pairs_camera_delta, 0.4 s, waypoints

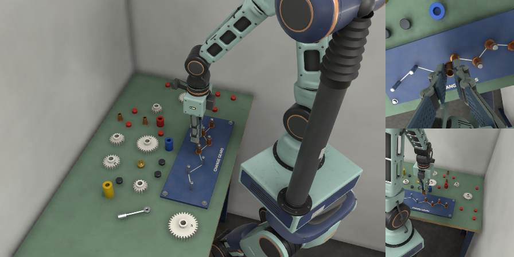R 11 19 1253, -2 71 70, 31 -66 68, 14. Camera 992, 2 -71 -70

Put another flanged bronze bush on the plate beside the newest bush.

position x=+20 y=+41 z=-21 rotation rx=-0.2 ry=-1.1 rz=-1.7 grip=-14
